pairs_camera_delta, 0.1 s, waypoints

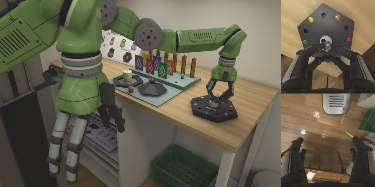R -91 96 410, -1 89 46, 45 -41 79, 126, tips 18 -74 147, 18 74 147, -18 74 147, -18 -74 147. L 318 22 901, -4 88 47, 98 14 -17, 14, tips 18 15 145, 18 -15 146, -18 -8 144, -18 8 144. Base. Camera 501, 1 -89 -46

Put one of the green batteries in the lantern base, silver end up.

R: position x=+0 y=+0 z=+0 rotation rx=+0.0 ry=+0.0 rz=-0.1 | L: position x=+0 y=+0 z=+0 rotation rx=+0.0 ry=+0.1 rz=-0.1 grip=+4 thumb thumb_x=+0 thumb_y=+1 thumb_z=+0 index index_x=+0 index_y=-2 index_z=+0 middle middle_x=+0 middle_y=-4 middle_z=+0 ring ring_x=+0 ring_y=+4 ring_z=+0 | base forward=+0 left=+0 turn_left=-0.1
